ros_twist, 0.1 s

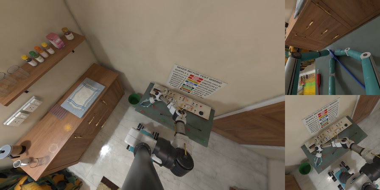R 400 235 773, -48 66 -57, 33 -46 -82, 16, tips 0 -16 199, 12 5 198, -13 6 198. Base. Camera 31 24 1992, 37 20 -91, 46 -89 0

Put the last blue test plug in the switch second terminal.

twist: {linear: {x: 0.001, y: 0.000, z: -0.005}, angular: {x: 0.00, y: 0.00, z: 0.00}}
gripper: {position: 0.015}
thumb: {thumb_x: 0.000, thumb_y: -0.017, thumb_z: 0.000}
index: {index_x: 0.008, index_y: 0.011, index_z: 0.002}
middle: {middle_x: -0.021, middle_y: 0.010, middle_z: 0.000}
cmd_vel: {linear: {x: 0.000, y: 0.000}, angular: {z: 0.00}}
